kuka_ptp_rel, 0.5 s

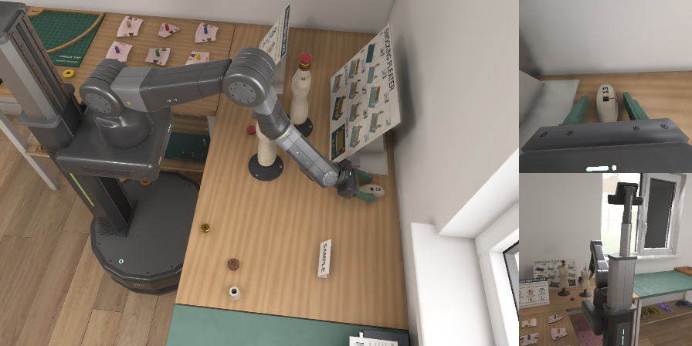R joints 12 75 61 132 19 38, 831 -62 18, 85 7 -53, 8 -100 0, 65. Torso joints 502. Base. Camera 541 -737 1096, -5 54 -84, 99 11 1

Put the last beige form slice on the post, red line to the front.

PTP_REL {A1 -0.12, A2 0.37, A3 -0.32, A4 1.25, A5 -0.31, A6 -0.84}
GRIP(30.6)
